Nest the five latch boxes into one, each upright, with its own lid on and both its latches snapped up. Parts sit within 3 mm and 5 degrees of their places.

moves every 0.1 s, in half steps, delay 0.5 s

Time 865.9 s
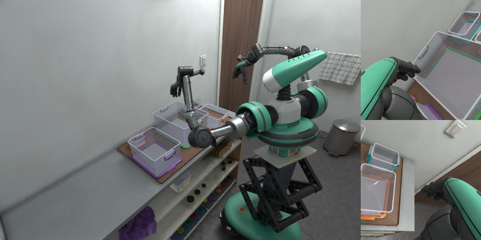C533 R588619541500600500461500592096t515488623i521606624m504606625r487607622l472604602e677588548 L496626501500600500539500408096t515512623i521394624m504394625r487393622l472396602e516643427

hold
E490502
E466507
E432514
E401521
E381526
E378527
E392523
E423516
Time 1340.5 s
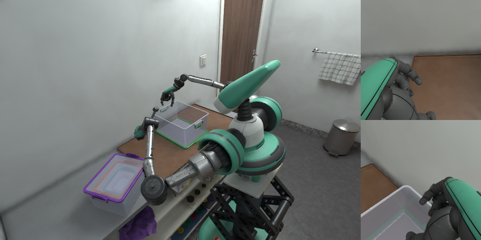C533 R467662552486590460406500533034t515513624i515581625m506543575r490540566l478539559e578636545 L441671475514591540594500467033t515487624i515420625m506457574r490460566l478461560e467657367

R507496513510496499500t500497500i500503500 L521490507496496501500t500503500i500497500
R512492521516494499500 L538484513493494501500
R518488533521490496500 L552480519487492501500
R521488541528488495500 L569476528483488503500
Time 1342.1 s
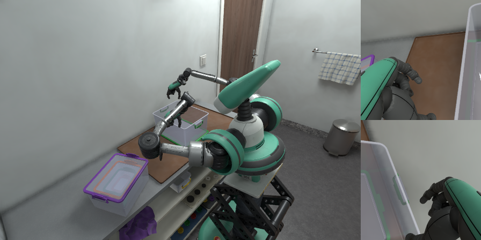C533 R480662579499598518400498506038t515510624i515583625m506543575r490540566l478539559e584632546 L485665491502600509600499494038t515489624i515417625m506457574r490460566l478461560e461632416

R501504501503500500500
hold
hold
hold
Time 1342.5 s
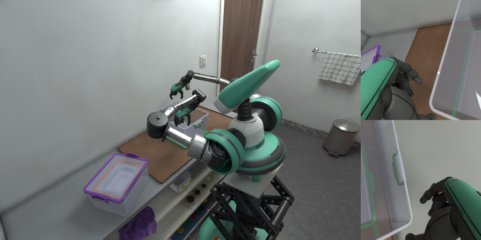C533 R484666586499594533400500499038t515510624i515583625m506543575r490540566l478539559e588633548 L496666495499600501600500501038t515489624i515417625m506457574r490460566l478461560e469620428

hold
hold
L501498501
hold
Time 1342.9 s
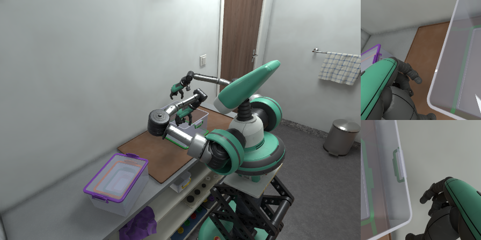C533 R484667586499594534400500499038t515510624i515583625m506543575r490540566l478539559e588633548 L496667495500600500600500501038t515489624i515417625m506457574r490460566l478461560e469620429

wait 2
R499504499 L503504500
R497510500500498500500 L504510501500498500500e506490503
R497520500 L504520504e510482504
R497528500 L504524504e511478503
R497532500 L503528500e508482500
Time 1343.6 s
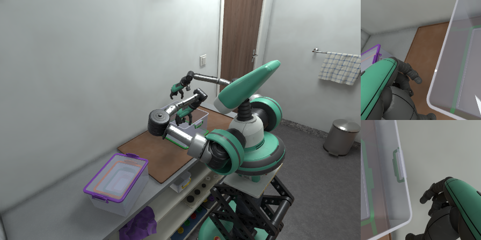C533 R484667586499594534400500499038t515510624i515583625m506543575r490540566l478539559e588633548 L496666495500600500600500501038t515489624i515417625m506457574r490460566l478461560e469620429

R499532499 L501528499e510478499
R499524499 L500522500e507484499
R500514500 L500512500500498500500e507488502
R501508501 L500508500e503494500
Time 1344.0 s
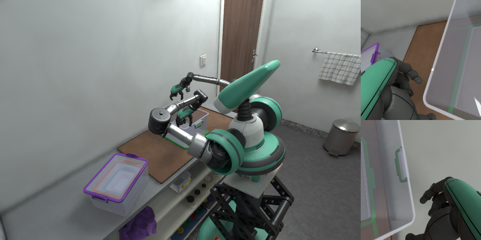C533 R483671586499594534400500498038t515510624i515583625m506543575r490540566l478539559e588635548 L497670496500600500600500502038t515489624i515417625m506457574r490460566l478461560e471617430

hold
hold
hold
Rt500503500i500497500 Lt500496500i500503500
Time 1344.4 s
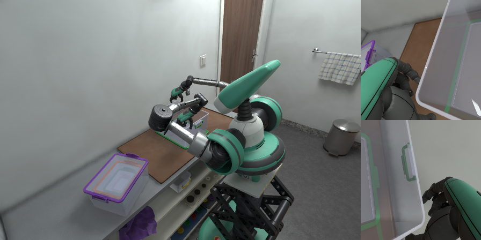C533 R483676586499594534400500498038t515510624i515583625m506543575r490540566l478539559e588637549 L497675496500600500600500502038t515489624i515417625m506457574r490460566l478461560e472614430

Rt500509500i500491500 Lt500491500i500509500
Rt500512500i500488500 Lt500487500i500512500
Rt500511500i500488500 Lt500489500i500512500
Rt501502500i501497500m500500499 Lt501499500i500502500
Rt502508498i502490498m500500497r500500498l501500498 Lt502493499i501508499m500500498r500500498l501500498
Rt503516496i502483496r500500497 Lt503486497i502515497m500500497r500500497l501500497
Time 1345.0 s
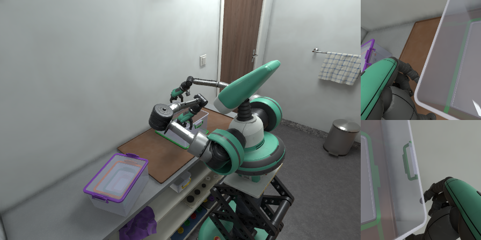C533 R483676586499594534400500498034t515513624i515580625m506543575r490540566l478539559e588637549 L497676496500600500600500503033t515486624i515420625m506457574r490460566l478461560e473613430

Rt503518496i502483496m500500497l501501497 Lt502482496i502517496m500500497
Rt503520496i502481496m500500497r500500497 Lt503479495i503520495m500500497r500500497l501500497
R506498497i502481496m500500497r500500497l501501498 L501496501500502500500t503480496m500500497r500500497e504490499
R510498499500502500500m500500497l500500498 L501496504500504500500t505482496i502515496m500500497l501500498e507486499
R520498500500504500500m500500497r500500497l500500498 L503496509500506500500m500500497r500500497l500500498e508484500
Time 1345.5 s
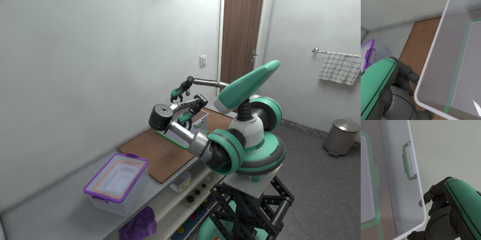C533 R483676586499594534400500498027t514518624i515575625m506544573r490540565l479539558e588637549 L497676496500600500600500503024t514481624i515427625m506457573r490460565l479461559e473613430

R527498505499508499500m500500497l500500498 L504498513501508499500i502514496m500500497l500500498e507486499
R535496508499510499500 L504496516501510499500e506490500
R541496508500510500500m500500497r500501497l500501498 L504498516500512500500t506484496m500500497r500499497l500499498e504496504
R542496509500512500500 L504496518501514501500
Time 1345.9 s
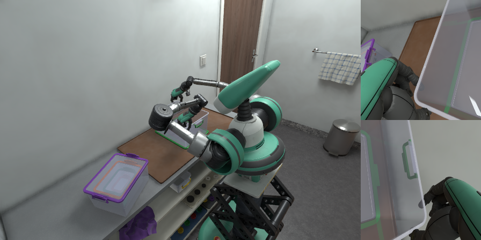C533 R484677587499594534400500498021t513522623i514572624m506544569r490540561l479540555e589637549 L497676496500600499600500502014t512475623i516434624m507457569r490460562l479461556e473612429

R542496509500512500500 L504496518503514500500
R544498508500512500500t505516497m500501498r500501499l500501499 L504496518501512499500t507484496m500499498r499499499l500499499
R542498506500512500500 L505496520500512500500
R542498506500512500500 L505498520501514501500
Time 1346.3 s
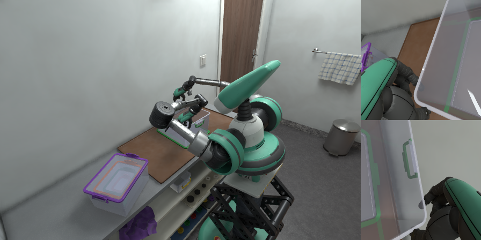C533 R490677590502594534400500505020t513522623i514571624m506544566r490540559l479540553e595637550 L498676498500600499600500496013t512474623i516434624m507457566r491460559l479461554e474610430

R542498506500512500500m500501500r500501499 L507498521503514500500m500499499r500498499l500499499
R542496506500512500500e538490499 L505496520501514499500
R542496506500512500500e535492499 L505496523501514499500
R542496506499512499500 L505498523501512499500
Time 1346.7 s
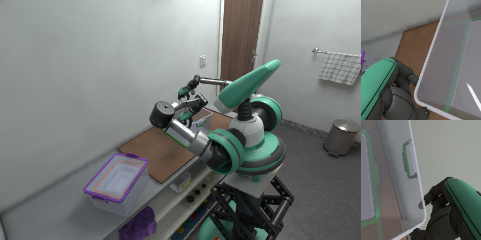C533 R500677593505594534401500514020t513523623i514571624m506544563r490541557l478542551e603637551 L499676501500600499599500487013t513473623i516434624m507456564r490459557l479459552e475610430

R542496503497512500500 L505496523500512500500
R542496503499512501500 L505496523500514500500
R542496503500512500500 L507496524503514500500
R540496503500512500500 L507496524503514500500t508484496i501513497
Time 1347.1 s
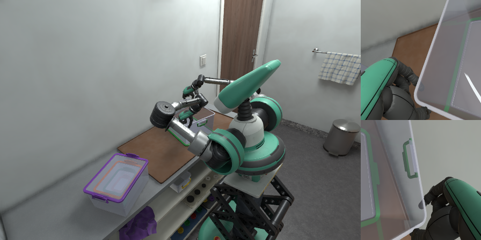C533 R509677596508594534403500524020t513523623i514571624m506545563r490542556l478542551e611636551 L499676504500600499597500477014t513473623i516434624m507455562r490457556l478458551e475611431

R540496503500512500500 L507496524501514499500
R541496502500512500500 L508496526500512500500e500512511
R541496502500512500500 L508496526500512500500e500512511
R540498501500512500500 L508498526501514499500e504508513
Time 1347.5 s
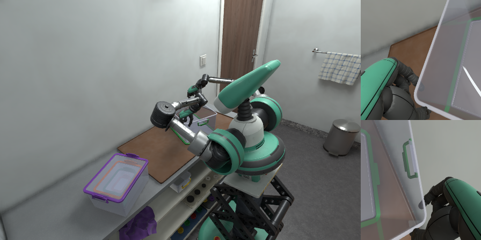C533 R519677599511594532405500533020t513523623i514571624m506545563r490542556l478542551e618637551 L500676508500600499595500468014t513473623i516434624m507455562r490457556l478458551e475612432

R540496501500512500500 L507496527503514500500
R537496501500510500500 L508496526503512500500
R533494499500510500500t506515497r499501500 L510496524501510499500
R525492498500508500500 L508492520500508500500
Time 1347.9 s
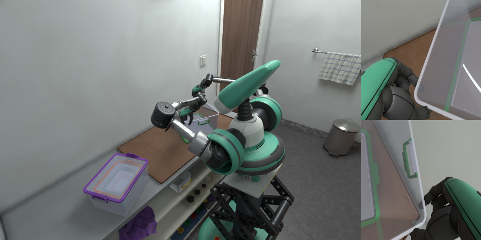C533 R528677601515594531409500542020t513523623i514571624m506545563r490542556l478542551e624637550 L501676512500600499591500459013t514473623i515435624m507455562r490457556l478458551e475614434

R518486496500506500500 L505486517500508500500
R509476494 L505478511
R502466493 L504468507
R496462493 L504462504
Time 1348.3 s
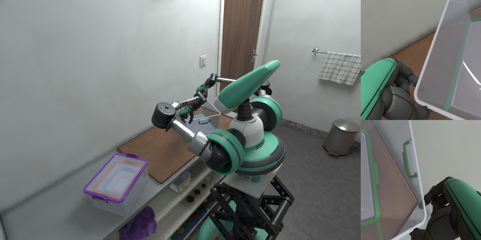C533 R537677603517594530413500549020t513523623i514571624m506545563r490542556l478542551e630638548 L502676517500600500587500451013t514473623i515435624m507455562r490457556l478458551e475614435

R494462491 L503462503
R494468491 L503468503
R494476491e497486500 L504478504
L504486504
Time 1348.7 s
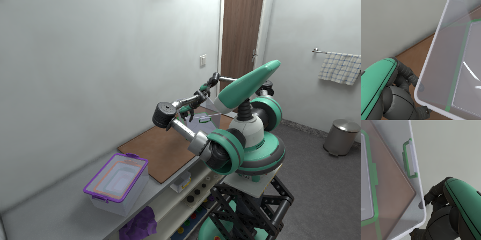C533 R541674604519594529415500553020t513523624i514571624m506545563r489543556l478542551e632638548 L503673519500600499585500447013t514473623i515435624m507455562r490457556l478458551e476614436

hold
R494496491
hold
hold
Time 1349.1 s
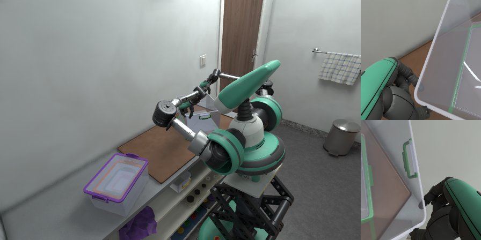C533 R541668604519594529415501553020t513523624i514571624m506545563r489543556l478542551e631636548 L503667519500600499585500447013t514472623i515435624m507455562r490457556l478458551e476612435

B499505500
Rt507516496 B496513500
B493522500
B490530500
B488539500
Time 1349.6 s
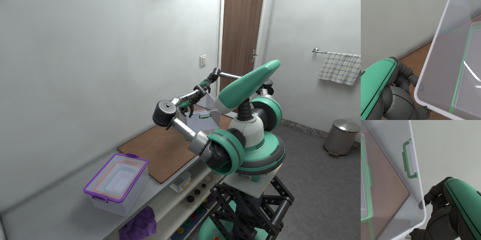C533 R541667604519594529415501553020t513523624i514571624m506545563r489543556l478542551e631635548 L503666519500600499585500447013t514473623i515435624m507455562r490457556l478458551e477611435

Lt509485496 B486545500
B485550500
B484553500
B483556500
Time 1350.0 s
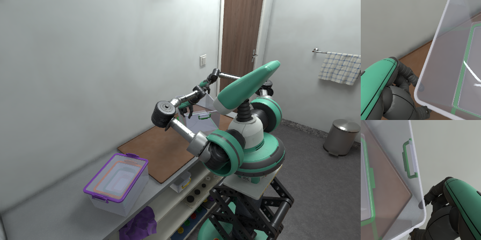C533 R538667598519594529415501553020t514523623i514571624m506545563r489543556l478542551e627635540 L500666514500600499585500447013t514473623i515435624m507455562r490457556l478458551e473611427

B483556500
B483555500
B484552500
B485548500
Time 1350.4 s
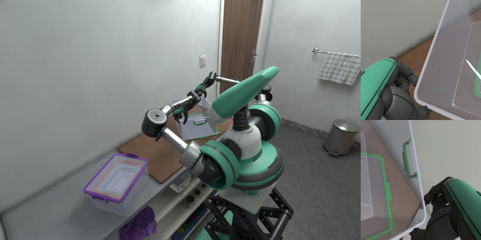C533 R529667580519594529415501553020t514523623i514571624m506545563r489543556l478542551e617635521 L490666495500600499585500447013t514473623i515435624m507455562r490457556l478458551e463611408

B487542500
B489535500
B492528500
B495519500
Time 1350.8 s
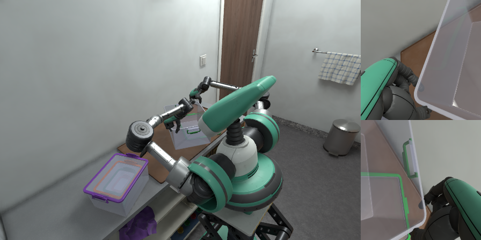C533 R517666557519594529415501553020t514523623i514571624m506545563r489543556l478542551e606635499 L479666473500600499585500447013t514473623i515435624m507455562r490457556l478458551e451611386

B497510500
hold
hold
hold
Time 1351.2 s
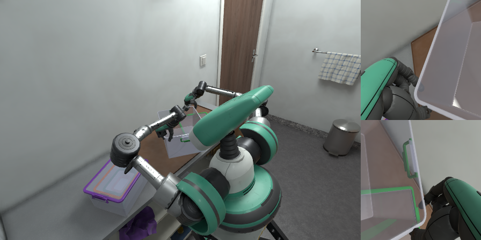C533 R509666541519594529415501553020t514523623i514571624m506545563r489543556l478542551e599635485 L470666457500600500585500447013t514473623i515435624m507455562r490457556l478458551e444612371

hold
hold
R490496481499502501500 L493496504501504499500
R490498473497508503500 L482494507501510499500
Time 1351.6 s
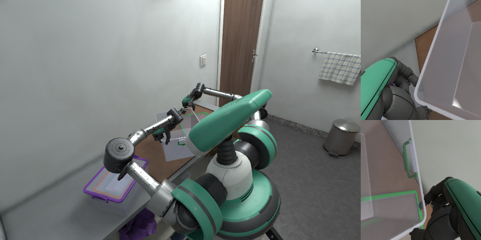C533 R507667538519594529415501553020t514523623i514571624m506545563r489543556l478542551e598635482 L469666453500600499585500447013t514473623i515435624m507455562r490457556l478458551e443612369

R492494466500514503500 L466492511503516500500
R495488460501520501500 L450490515503522500500
R498484449500526500500t503515497 L436490520503530500500
R498484443500532500500 L428490523503536497500
